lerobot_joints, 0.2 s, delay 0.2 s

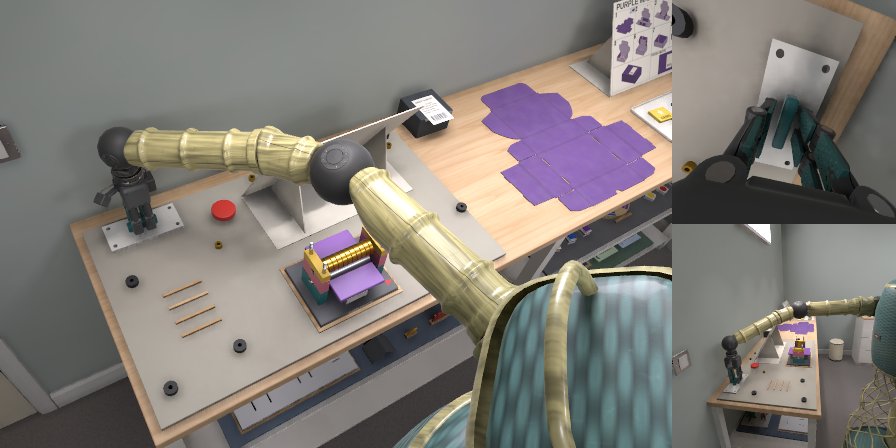R joints 91 7 65 45 -72 -74 -45, 989 -9 50, 0 0 -100, 99 -17 0, 32. Torso joints 727. Base. Camera 130 248 1097, 43 -46 -78, -65 -76 10
{"j1.pos": 90.8, "j2.pos": 6.7, "j3.pos": 65.5, "j4.pos": 44.8, "j5.pos": -71.6, "j6.pos": -73.8, "j7.pos": -45.1, "grip.pos": 29, "t1.pos": 726.6, "forward.pos": 0.0, "left.pos": 0.0, "turn_left.pos": 0.0}

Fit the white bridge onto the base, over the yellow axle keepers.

{"j1.pos": 90.6, "j2.pos": 6.7, "j3.pos": 65.4, "j4.pos": 44.8, "j5.pos": -71.7, "j6.pos": -73.5, "j7.pos": -45.2, "grip.pos": 29, "t1.pos": 726.7, "forward.pos": 0.0, "left.pos": 0.0, "turn_left.pos": 0.0}
